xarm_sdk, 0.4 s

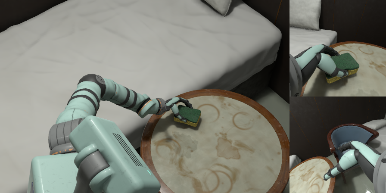R 507 15 838, 34 77 -55, 91 -41 -1, 81, tips 13 -10 103, 18 89 104, 3 90 105. L 552 531 572, 61 -47 -64, -62 -79 0, 51, tips 13 -7 105, 18 -70 106, 4 -70 106. Camera 152 -391 1982, 15 59 -79, 96 -27 -2
right.set_servo_cartesian([506.8, 15.1, 837.7, -178.6, -56.9, 64.4])
right.set_gripper_position(850)
right.move_thumb(12.6, -10.3, 103.3)
right.move_index(17.8, 89.0, 104.3)
right.move_middle(3.4, 89.6, 105.3)
left.set_servo_cartesian([551.7, 530.6, 571.5, 180.0, -50.4, -38.0])
left.set_gripper_position(536)
left.move_thumb(13.3, -6.8, 104.9)
left.move_index(17.9, -70.4, 105.5)
left.move_middle(3.5, -70.1, 105.6)

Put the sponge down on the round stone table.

right.set_servo_cartesian([506.8, 15.1, 837.7, -178.7, -57.0, 64.4])
left.set_servo_cartesian([553.0, 530.8, 571.1, 179.9, -50.4, -37.9])
left.set_gripper_position(376)
left.move_thumb(13.2, -11.6, 104.9)
left.move_index(17.8, -68.8, 105.5)
left.move_middle(3.6, -67.1, 105.1)
